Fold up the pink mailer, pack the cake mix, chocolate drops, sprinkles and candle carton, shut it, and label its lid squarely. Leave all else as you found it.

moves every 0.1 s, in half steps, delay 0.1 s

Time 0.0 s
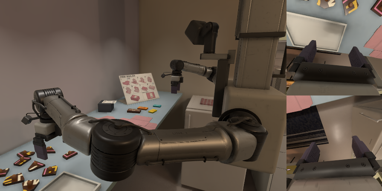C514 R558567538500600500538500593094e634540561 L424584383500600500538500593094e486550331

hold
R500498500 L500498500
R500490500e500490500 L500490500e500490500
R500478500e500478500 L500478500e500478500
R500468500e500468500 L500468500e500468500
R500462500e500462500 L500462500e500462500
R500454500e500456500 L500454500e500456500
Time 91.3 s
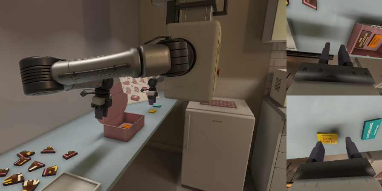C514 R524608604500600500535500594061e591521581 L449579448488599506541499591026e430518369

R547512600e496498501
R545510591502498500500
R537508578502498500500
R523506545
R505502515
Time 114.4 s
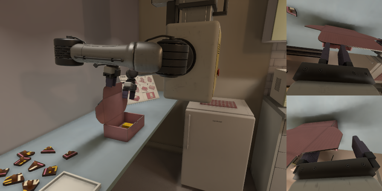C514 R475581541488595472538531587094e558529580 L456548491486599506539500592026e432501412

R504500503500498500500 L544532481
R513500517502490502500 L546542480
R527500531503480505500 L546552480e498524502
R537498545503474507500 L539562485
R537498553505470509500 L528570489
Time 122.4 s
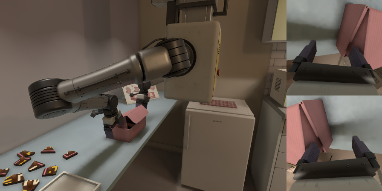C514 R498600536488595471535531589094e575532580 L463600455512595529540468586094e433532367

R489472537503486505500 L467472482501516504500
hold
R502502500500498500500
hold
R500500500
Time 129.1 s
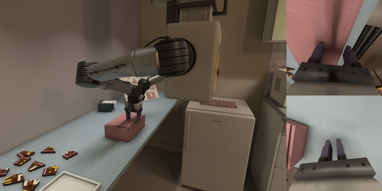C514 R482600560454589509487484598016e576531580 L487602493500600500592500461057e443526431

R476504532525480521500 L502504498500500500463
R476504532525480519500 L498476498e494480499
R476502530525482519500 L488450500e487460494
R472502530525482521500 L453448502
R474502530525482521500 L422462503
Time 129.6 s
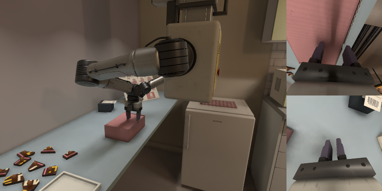C514 R475601569437575518475458588016e577533580 L485596493500600501592500461046e441520429

R474504530525482521500 L408474504
R474504530525482521500 L404480503
R476502530525482521500 L404482505
R477502528525480521500 L406482504e488482478
R477502528525480521500 L414484503
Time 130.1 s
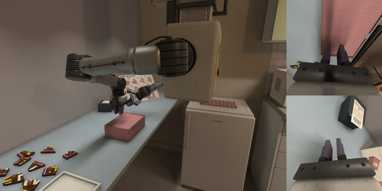C514 R469602577420557521472435570016e577539578 L459590494500600500592500461020e436515420

R475502528525482521500 L426486503
R475502526525482521500 L457492501
R475502526525482519500
R477502526525482519500
R475500526525482521500
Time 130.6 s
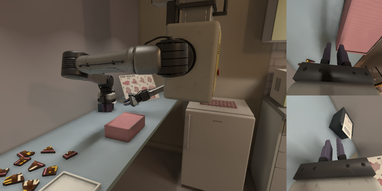C514 R462602584408537516475416548016e578554571 L447588494500600500592500461020e435514418

R477502526525482519500
R481504529527482519500
R480502531527482521500 L500500502
R481504529525482521500
R479500529525482521500
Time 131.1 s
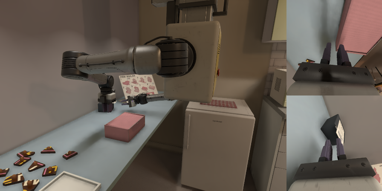C514 R456604591402517505484404522016e570577551 L447588494500600500592500461020e435514418

R477500528525482521500
R477500524523484518500
R480500519520486516500
R490500512512490510500
hold
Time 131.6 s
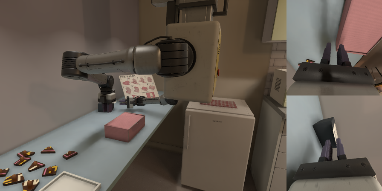C514 R451604598400501492499400501016e552577548 L447588494500600500592500461020e435514418

R500500500
hold
R496500501
R477500504
R453498504
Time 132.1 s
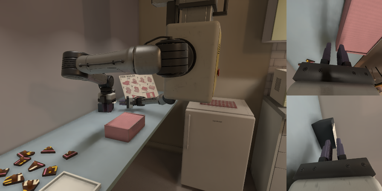C514 R450604598400501491499400500016e549575549 L447588494500600500592500461020e435514418

R442498504
R448500505
R469500503
hold
hold
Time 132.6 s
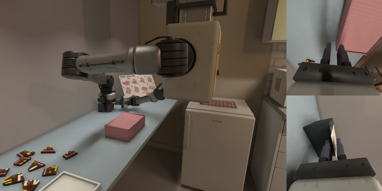C514 R438604599400500491500400500016e535568549 L447588494500600500592500461020e435514418

R502502500500500500484
hold
hold
hold
hold
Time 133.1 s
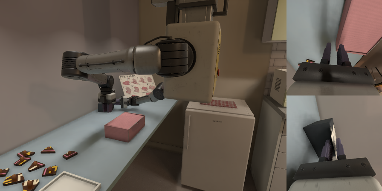C514 R439604599400500491500400500006e535568549 L447588494500600500592500461020e435514418

hold
R502500500
R514490500
R529476499
R548462492500502500500
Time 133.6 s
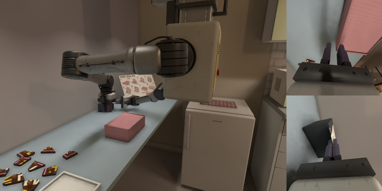C514 R440602599400500491500400500000e542572549 L447588494500600500592500461020e435514418

R555450485500504500500e610538499
R566448471500504498500e620530497
R577452453500506498500e635520497
R578462435500508498500e635510495
R571470419498508498500e623500493
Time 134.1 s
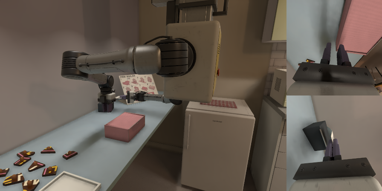C514 R458590591400502496498400500000e575578549 L447588494500600500592500461020e435514418

R557476408498508498500e607490492
R546484400500508498500
R539490395500508498500
R535494394499508496500
R534492396498508498500
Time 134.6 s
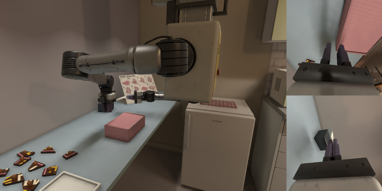C514 R471585565400505504495400501000e599571551 L447588494500600500592500461020e435514418

R534492396500508498500
R535494394501508496500
R534492396501510496500
R534492396499510496500
R535494392498508498500
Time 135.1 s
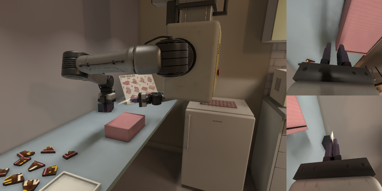C514 R481583537401509513491400501000e604567552 L447588495500600500592500461020e435514418

R530498396500508498500
R523502394501508496500
R509510392499508496500e485562426
R490518393500510498500e471570410
R480530405499508496500e466566407
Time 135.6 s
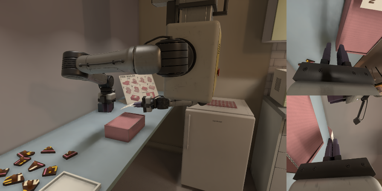C514 R487584508403513521488401503000e602583534 L447588494500600500592500461020e435514418

R479542421497506491500e469550420
R487552449497504485500
R494558477497502481500
R501548496497500483500
R502524500
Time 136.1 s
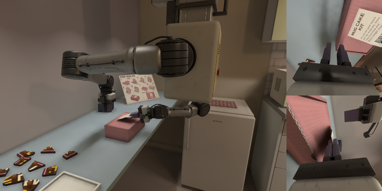C514 R483597493406524526477403506000e597590521 L447588494500600500592500461020e435514418

hold
hold
hold
hold
L529514509
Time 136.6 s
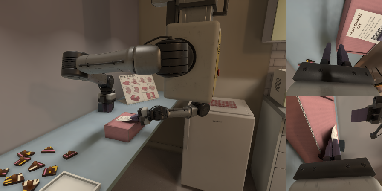C514 R483598493407526525475403506000e597590521 L447588494500600500592500461020e435514418

L558528518
L579538524
L579540524
L564540519e524524539
L542540514e519518530
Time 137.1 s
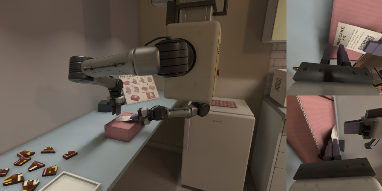C514 R483598493407526525475403506000e597590521 L464596499500600500592500461020e440521428

L519538507e513522517
R500500500500500500510 L506538501
R500500500500500500509 L502522500
L500518500
hold
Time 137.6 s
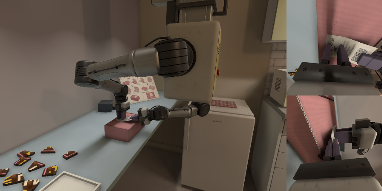C514 R483599493407526525475403507001e597590521 L467602501501600500592500461021e442524430

R500498498
hold
R504498499
R519498493
R536496490
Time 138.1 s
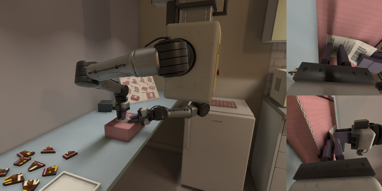C514 R483598492407526525475403506009e598590521 L467602501499600501592501461020e442524430

R546492504
R546486526500498500540 L504512499
R541482554500498500540 L520492491
R538480574500500500540 L540474483
R532480585500500500540e533438579 L561476476
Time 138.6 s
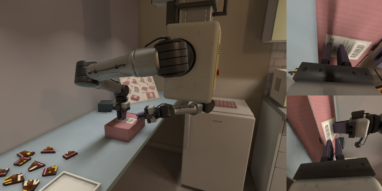C514 R494596497407526524475403506013e607584527 L469602500499600500592501461020e442524430

R527480590500500500538e528430582 L572496470
R525480590e525426576 L554524479
R525482588e527422568 L524538490
R522484581e522426559 L505530497
R519488566e516436547 L500510498
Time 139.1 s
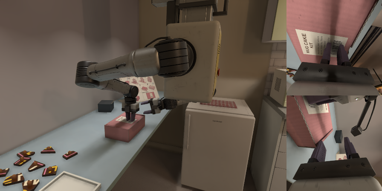C514 R502590523407526524475403506060e617561551 L482603495499600501592501461020e443525431

R513494539 L500486498
L497456493500500498540
L486436473500494498500
L476438451500488500500e468448454
L471448432498484500500e464454437
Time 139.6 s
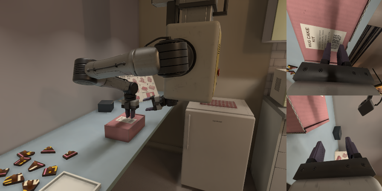C514 R504588530407526524475403506060e618556554 L480593491500600501593500464022e438517425

L469458423498480500500e466464427
L467462421500480500500
R500500500 L467462423500482500500
L470464430500482500500
L476472441498484500500
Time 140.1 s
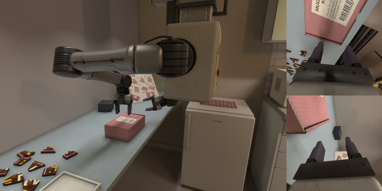C514 R504588530407526524475403506060e618556554 L472582470500600501598500481060e430508403

L485484467
hold
L502500500500500498500
hold
L500502500500500500500
